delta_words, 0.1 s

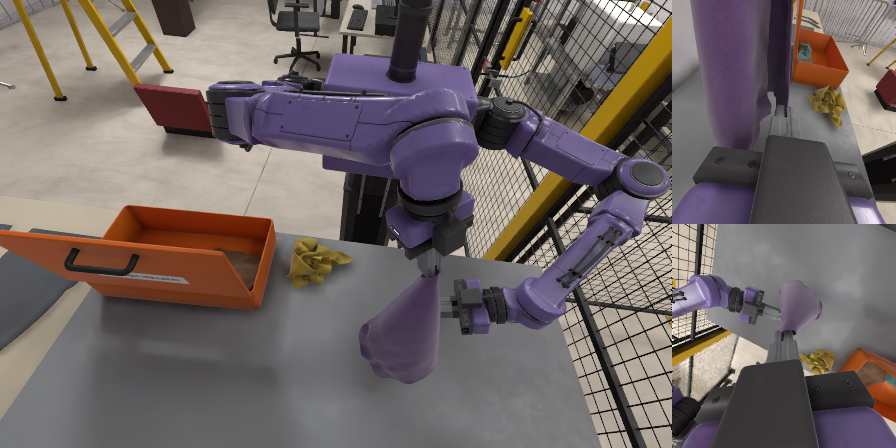R 153 379 230, 26 96 -10, -87 18 -46, 2. L 198 593 256, -94 34 7, 8 -1 100, 2. Base. Camera 1657, 4 78 62, 100 -4 0

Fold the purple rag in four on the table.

R left 5 down 1 away 12 ccw 4 close 1 L right 17 up 4 away 8 cw 1 tipright 4 close 2
